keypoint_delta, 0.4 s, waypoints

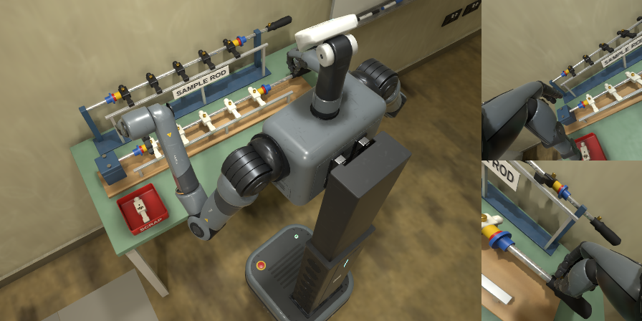R 175 1269 1249, 0 100 0, -57 0 82, 2, tips 16 37 124, 24 54 123, 6 58 124, -14 43 56. L -357 1018 727, 0 100 0, 63 0 -78, 96, tips 17 13 122, 29 -106 123, 6 -107 125, -18 -107 121. Base. Camera 1390, -4 85 53, 100 4 0

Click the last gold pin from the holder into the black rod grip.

R500508500497500504503500496t501512496i499494498m500494497r500500500 L500500501501500500501500500 B500500500
